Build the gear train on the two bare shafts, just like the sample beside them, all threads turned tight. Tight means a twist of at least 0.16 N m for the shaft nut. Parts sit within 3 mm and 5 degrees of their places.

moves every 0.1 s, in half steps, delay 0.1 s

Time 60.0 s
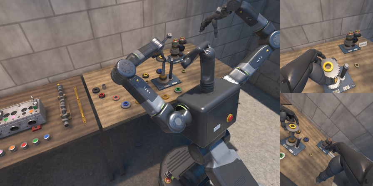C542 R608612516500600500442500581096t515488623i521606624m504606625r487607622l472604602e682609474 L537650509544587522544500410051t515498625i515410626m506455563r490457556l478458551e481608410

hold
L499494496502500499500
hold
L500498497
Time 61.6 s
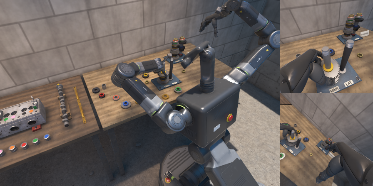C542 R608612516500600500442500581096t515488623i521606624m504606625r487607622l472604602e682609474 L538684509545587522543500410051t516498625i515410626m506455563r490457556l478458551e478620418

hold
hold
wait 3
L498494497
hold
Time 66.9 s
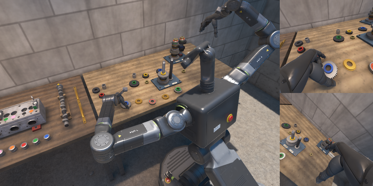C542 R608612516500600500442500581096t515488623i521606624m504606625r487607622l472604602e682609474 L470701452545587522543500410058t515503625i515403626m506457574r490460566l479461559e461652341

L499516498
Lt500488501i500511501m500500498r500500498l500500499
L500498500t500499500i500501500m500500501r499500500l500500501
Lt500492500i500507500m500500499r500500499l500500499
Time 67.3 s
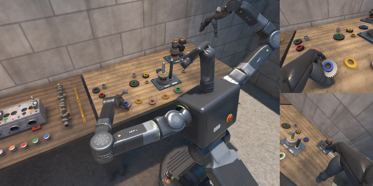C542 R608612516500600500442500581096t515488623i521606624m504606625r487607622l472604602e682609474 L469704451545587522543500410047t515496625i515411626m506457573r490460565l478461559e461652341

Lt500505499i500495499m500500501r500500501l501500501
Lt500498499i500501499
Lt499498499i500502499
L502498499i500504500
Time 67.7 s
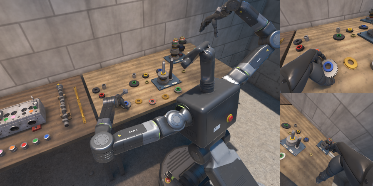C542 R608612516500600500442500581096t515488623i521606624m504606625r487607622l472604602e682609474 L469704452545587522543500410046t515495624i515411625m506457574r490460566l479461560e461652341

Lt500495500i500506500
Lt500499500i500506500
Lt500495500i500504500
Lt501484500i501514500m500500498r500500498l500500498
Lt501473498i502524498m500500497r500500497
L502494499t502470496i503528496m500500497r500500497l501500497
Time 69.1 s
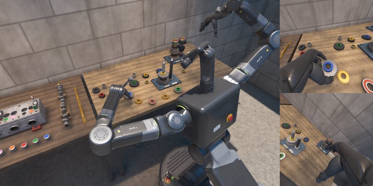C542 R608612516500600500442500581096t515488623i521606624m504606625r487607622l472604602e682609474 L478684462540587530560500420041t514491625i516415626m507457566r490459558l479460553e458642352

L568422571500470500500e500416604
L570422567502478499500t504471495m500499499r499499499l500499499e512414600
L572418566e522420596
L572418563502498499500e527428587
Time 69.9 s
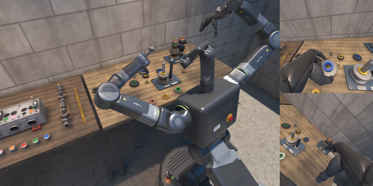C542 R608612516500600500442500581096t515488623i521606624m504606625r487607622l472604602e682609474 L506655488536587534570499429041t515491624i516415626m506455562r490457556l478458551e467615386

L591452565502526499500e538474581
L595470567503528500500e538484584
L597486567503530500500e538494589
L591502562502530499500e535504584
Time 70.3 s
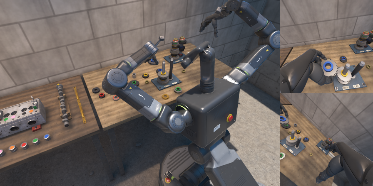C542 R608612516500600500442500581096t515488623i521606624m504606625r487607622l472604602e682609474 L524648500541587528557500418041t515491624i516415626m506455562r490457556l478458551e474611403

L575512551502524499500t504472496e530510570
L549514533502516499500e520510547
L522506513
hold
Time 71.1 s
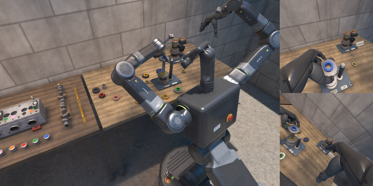C542 R608612516500600500442500581096t515488623i521606624m504606625r487607622l472604602e682609474 L538650509545587522544500410041t516491625i516415626m506455562r490457556l478458551e479612413

hold
L498496494
hold
hold
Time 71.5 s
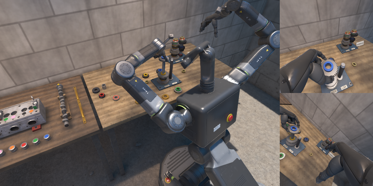C542 R608612516500600500442500581096t515488623i521606624m504606625r487607622l472604602e682609474 L538650509545587522544500410041t516491625i516415626m506455562r490457556l478458551e479612412

hold
L500508497
L500518497
L499528496
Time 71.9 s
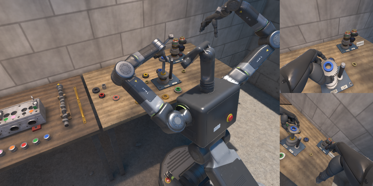C542 R608612516500600500442500581096t515488623i521606624m504606625r487607622l472604602e682609474 L538652509545587522544500410041t516491625i516415626m506455562r490457556l478458551e479612412

L498532497
L498546497
L500562497
L499580496e493528518
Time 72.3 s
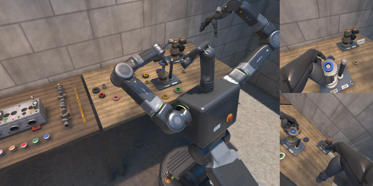C542 R608612516500600500442500581096t515488623i521606624m504606625r487607622l472604602e682609474 L538661509545587522544500410042t516491625i516415626m506455562r490457556l478458551e477616414

L498590497e492528516
L498580497e495526516
L500562497500500500500
L500532497
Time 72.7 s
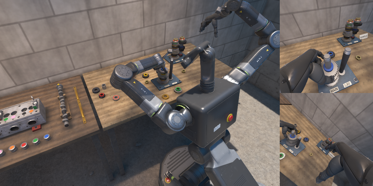C542 R608612516500600500442500581096t515488623i521606624m504606625r487607622l472604602e682609474 L538677509545587522544500410042t516491625i516415626m506455562r490457556l478458551e475622417

L500510497
hold
hold
hold
L499500498t502473496i501525497
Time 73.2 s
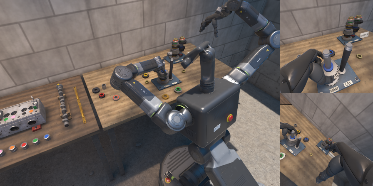C542 R608612516500600500442500581096t515488623i521606624m504606625r487607622l472604602e682609474 L538679509545587522544500410042t516491625i516415626m506455562r490457556l478458551e475622417

Lt501484500i500514501m500500502
Lt500499502i499497502m500501505r500502502l500500501
Lt499515500i500487500m500502508r500501503l501502502
Lt499519498i500483498m500500506r500503507l500501504
Lt499517497i500485496m500500506r500502508l501502506
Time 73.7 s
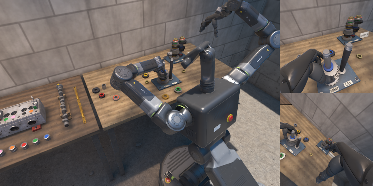C542 R608612516500600500442500581096t515488623i521606624m504606625r487607622l472604602e682609474 L538679509545587522544500410053t516499626i515406627m506457569r490458558l479460553e475623418

Lm500500505r500501506
Ll500501504
Lr500500501l500500502
Lr500500501
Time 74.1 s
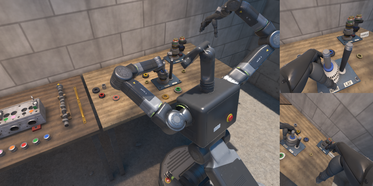C542 R608612516500600500442500581096t515488623i521606624m504606625r487607622l472604602e682609474 L538679509545587522544500410069t515512623i515399625m506457574r490460566l478461559e475623418

hold
hold
L474486482500502500500t500493501i500502500
L451476464500506500500t500488501i500507500
L434482442500514500500t500486500i500509500e451508421
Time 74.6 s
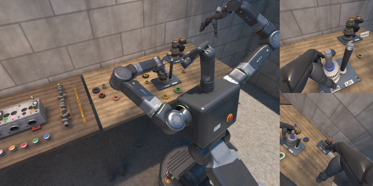C542 R608612516500600500442500581096t515488623i521606624m504606625r487607622l472604602e682609474 L534677507545587521543500410061t515505624i515403626m506457574r490460566l479461559e472623413

L438500427500524500500t500488495e446522411
L453524420500532500500t500489489i500509490e450538420
L476542421500536500500t499495494i500509488e455548429
L502552422500538500500t499497494i500504492e467544445
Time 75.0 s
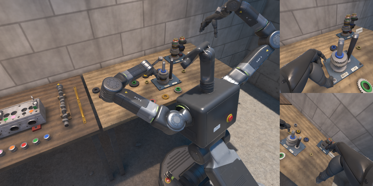C542 R608612516500600500442500581096t515488623i521606624m504606625r487607622l472604602e682609474 L524681492548587512525500403039t515490616i515417618m506457574r490460566l479461559e462629398

L523554420500538500500t500498498i500499501
L541548425500538500500t500493496i500503502m500500498r500500499l500500499
L553542431500538500500t500499499i500502499m499500500r500500499l501500500
L562540439500538500500t500497500i500505497m500500499l500500499
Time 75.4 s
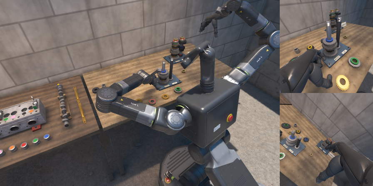C542 R608612516500600500442500581096t515488623i521606624m504606625r487607622l472604602e682609474 L530690478550587500500500400033t515486613i515419617m506456573r490460565l479461559e458636391

L563540448500536500500t501495500i501506497m500500497r500500497l500500498e496524515
L551546462499528498500t501493500i501506499l501500497e498522521
L531552475499518498500t500496499m500500497r500500497l501499497e500522520
L513536488500508500500t499507499i499493499m500500503r500500502l500500502e498518511
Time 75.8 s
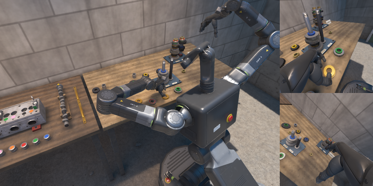C542 R608612516500600500442500581096t515488623i521606624m504606625r487607622l472604602e682609474 L540700469549586490481500402025t516481613i516425615m506456570r490460562l479461556e458641395

Lr500500502l500500502e498508504
Lr500500502l500501502
Lr500500502l500500502
hold
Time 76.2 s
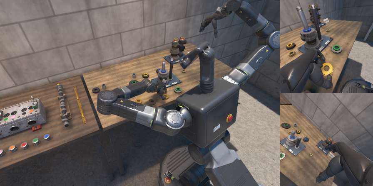C542 R608612516500600500442500581096t515488623i521606624m504606625r487607622l472604602e682609474 L540702469549587490480500402037t515489612i515418613m506456574r490460565l479461559e458642395

hold
L502512499
L502524499
L502530499
L500524497
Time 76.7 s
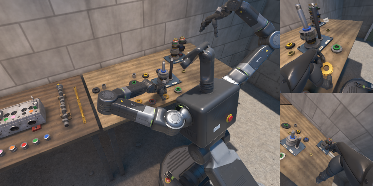C542 R608612516500600500442500581096t515488623i521606624m504606625r487607622l472604602e682609474 L541705469549587490480500402037t515489612i515417613m506456574r490460566l479461560e458644397

L500514497
hold
hold
hold
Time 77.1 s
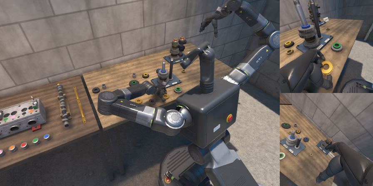C542 R608612516500600500442500581096t515488623i521606624m504606625r487607622l472604602e682609474 L541706469549587490480500402037t516489612i515417613m506456574r490460566l479461560e458645397

Lt501494495i501505495
hold
Li501505496
Lt500496499i500504499
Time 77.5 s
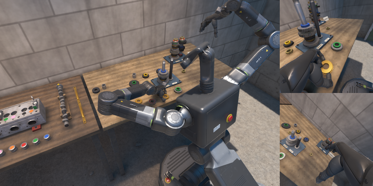C542 R608612516500600500442500581096t515488623i521606624m504606625r487607622l472604602e682609474 L541708469549587490480500402029t516483607i516422608m506456574r490460566l479461560e458645397

Lt500498499i500501500
Lt500496499i500503500m500500499r500500498l500500499
Lt500493498i500506498m500500497r500500497l501500497
Lr500500497
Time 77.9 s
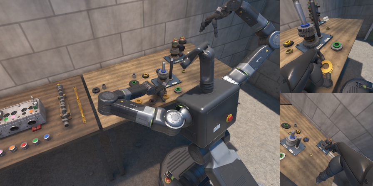C542 R608612516500600500442500581096t515488623i521606624m504606625r487607622l472604602e682609474 L541707469549587490480500402029t516483607i516422608m506456573r490460565l479461559e457645397

L499496498t500493498i501507498m500500497r500500497l501499497
L499488498m500500497r500500497l501500497
L498468501500498500500m500500497r500500497l500500498
L496442505500494500500m500500497r500500497l500500498e506464491
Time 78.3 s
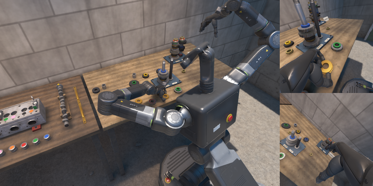C542 R608612516500600500442500581096t515488623i521606624m504606625r487607622l472604602e682609474 L541705469549587490480500402029t516482607i516422608m506456569r490460561l479461555e458644396

L491420514500488500500e509450488
L486402525500482500500m500500497r500499497l500499498e512444489
L481398534500476500500e511446492
L478398541500472500500m500500497l500499498e516446495
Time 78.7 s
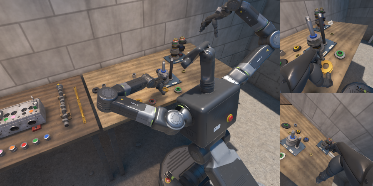C542 R608612516500600500442500581096t515488623i521606624m504606625r487607622l472604602e682609474 L538689474550587495491500400029t516482607i516422608m506456565r490459558l479460553e459634394

L476400545500468500500e522440499
L476402545500466500500m500499498r499499499l500499499
L479398548501466502500
L481402549500466500500
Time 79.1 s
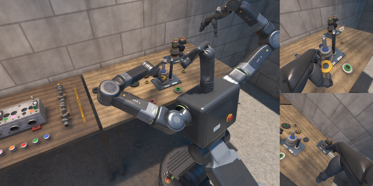C542 R608612516500600500442500581096t515488623i521606624m504606625r487607622l472604602e682609474 L534670484549587506513499401029t516482607i516422608m506455563r490459557l478459551e464623394

L486404555502468499500r500498499
L494408559502468499500e544442529
L509426568501470502500e555442547
L529452579501474502500e565450567
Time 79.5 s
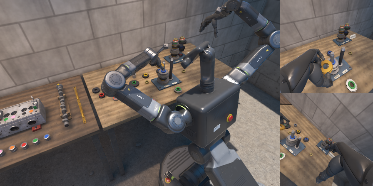C542 R608612516500600500442500581096t515488623i521606624m504606625r487607622l472604602e682609474 L533653496547586516534499406029t516482607i516422608m506455563r490457556l478458551e472613400

L538488579501480502500e559470573
L533514565500486500500e548486564
L520522540e529496543
L509512516502496499500
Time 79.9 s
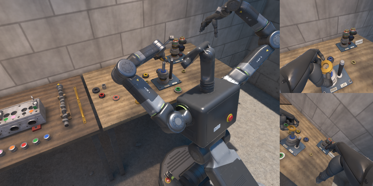C542 R608612517500600500442500581096t515488623i521606624m504606625r487607622l472604602e682609474 L539654509545587521543499410029t516482607i516422608m506455563r490457556l478458551e482609412

hold
hold
hold
L500512497
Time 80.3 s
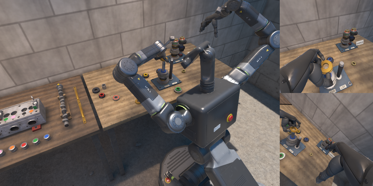C542 R608612516500600500442500581096t515488623i521606624m504606625r487607622l472604602e682609474 L540654510545587522544500410029t516482607i516422608m506455563r490457556l478458551e482608412

L499524496
L501534494
L499538496
L499558496
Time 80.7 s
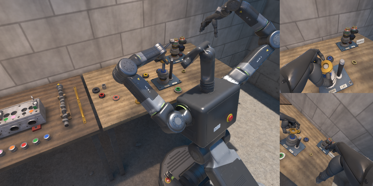C542 R608612516500600500442500581096t515488623i521606624m504606625r487607622l472604602e682609474 L540660510545587522544500410029t516482607i516422608m506455563r490457556l478458551e481610413

L498578497e496520518
L500584497
L500570497
L500542497
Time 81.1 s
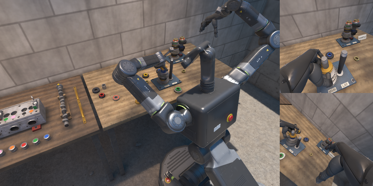C542 R608612516500600500442500581096t515488623i521606624m504606625r487607622l472604602e682609474 L540675510545587521544500410029t516482607i516422608m506455563r490457556l478458551e480615417

hold
L499500496
hold
hold
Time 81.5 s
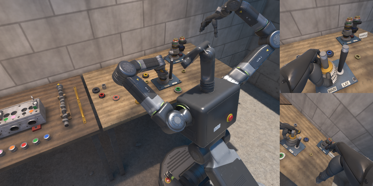C542 R608612516500600500442500581096t515488623i521606624m504606625r487607622l472604602e682609474 L540678509545587522544500410029t516482607i516422608m506455563r490457556l478458551e480616418

Lt500494500i501507500
Lt502499507i500500509m500500501
Lt501509515i498483515m500501505r500502502l500500501
Lt496522515i498478514m500502508r500501504l501501504
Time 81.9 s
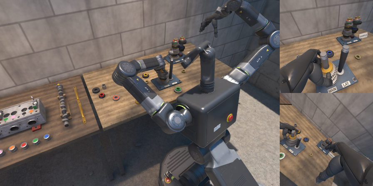C542 R608612516500600500442500581096t515488623i521606624m504606625r487607622l472604602e682609474 L540677509545587522544500410033t517484615i515417619m506456564r490458556l478458551e480616417

Lt496527508i500478505m500501508r500503507l501503504
Lt499519501m500500506r500501507l500501504
Lt502509499m500499504
Lr500499503l500500502
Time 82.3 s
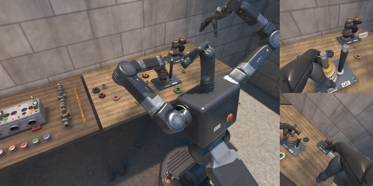C542 R608612516500600500442500581096t515488623i521606624m504606625r487607622l472604602e682609474 L540678510545587522544500410069t515510623i515395624m506457573r490460564l478460556e480616418

Lt500502500r500500502
Ll500500502
Lt500501500l500500502
hold
L495496496t500493502i500509502l501501501
L469486485500498500500t500489502i500511502
L435474473500496500500t500489501e470496450
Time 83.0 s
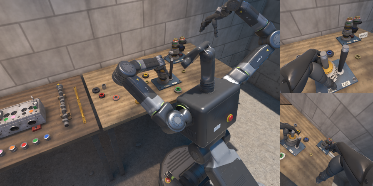C542 R608612516500600500442500581096t515488623i521606624m504606625r487607622l472604602e682609474 L539677509545587522544500410066t515509624i515400625m506456574r490460566l479461559e479616416

L404474464500490500500t500496500i500504500e460496430
L388484464500484500500t500498499e458504427
L382496468500480500500t500499500i500503500e460514433
L379508475500476500500t500493501i500508501m500500498r500500498l500499498e466516441
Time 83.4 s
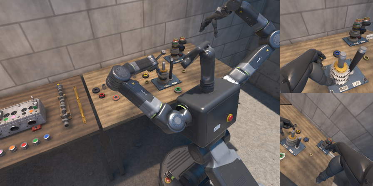C542 R608612516500600500442500581096t515488623i521606624m504606625r487607622l472604602e682609474 L521674504543587525551500414054t515501625i515407625m506456574r490460566l479461560e470616403

L379514478500474500500t500499500i500499500m500501500r499500500l500499500
L380516480501474502500i500497500r500500501l500500501
L379518478501474502500m500500501r500500501
L380518480500474500500e479522458
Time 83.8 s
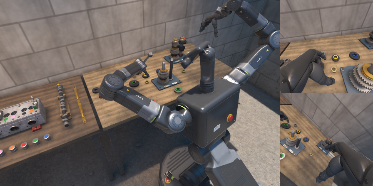C542 R608612516500600500442500581096t515488623i521606624m504606625r487607622l472604602e682609474 L497676501538586532564500423052t515499625i515407626m506457574r490460566l479461560e464621393

L380520480498472501500e484518465
L378518481498472501500e486516468
L380518480500472500500e487518472
L380518480500472500500e484530475
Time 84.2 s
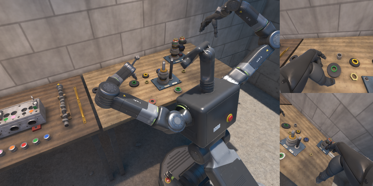C542 R608612516500600500442500581096t515488623i521606624m504606625r487607622l472604602e682609474 L474681498532587538577500436053t515499625i515407626m506456574r490460566l479461560e461625386

L381518481501472502500e480544480
L380520480500472500500e482542483
L381516481500474500500e490526490
L383516480500474500500e494516499
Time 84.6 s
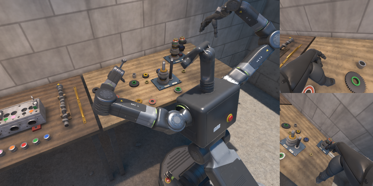C542 R608612516500600500442500581096t515488623i521606624m504606625r487607622l472604602e682609474 L450685495525587543587499451053t515499625i515407626m506456574r490460566l479461560e458632383

L384516482501474502500e495516504
L381520481501472502500e496518511
L381526481501472502500
L388534484500474500500
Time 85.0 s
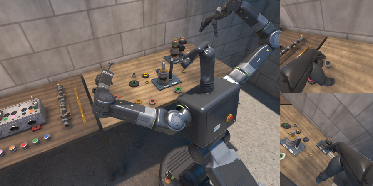C542 R608612516500600500442500581096t515488623i521606624m504606625r487607622l472604602e682609474 L427689492517586547595500467053t515499625i515407626m506456574r490460566l479461560e457636385

L413542487498480501500e494540519
L440548490498486501500
L470534493501492502500
hold
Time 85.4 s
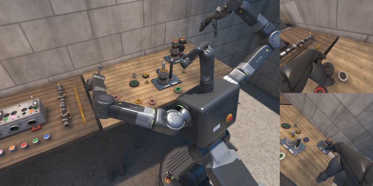C542 R608612516500600500442500581096t515488623i521606624m504606625r487607622l472604602e682609474 L411697490511587548598499479053t515499625i515407626m506456574r490460566l479461560e456642388

hold
hold
hold
hold
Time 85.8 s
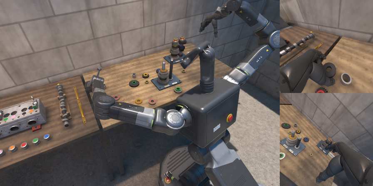C542 R608612516500600500442500581096t515488623i521606624m504606625r487607622l472604602e682609474 L410698490510587549598500480053t515499625i515407626m506456574r490460566l479461560e456642388

hold
L503498500
hold
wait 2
L503508498t500498500i500501500
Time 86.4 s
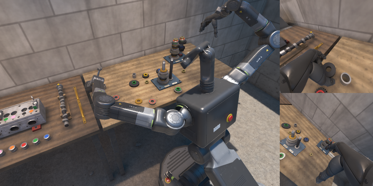C542 R608612516500600500442500581096t515488623i521606624m504606625r487607622l472604602e682609474 L410698491510587549598500480053t515499625i515407626m506456574r490460566l479461560e456642388

L503518498t500496500i500503500
L500524497
L500520497i500503500
L500512497t500498500i500501500
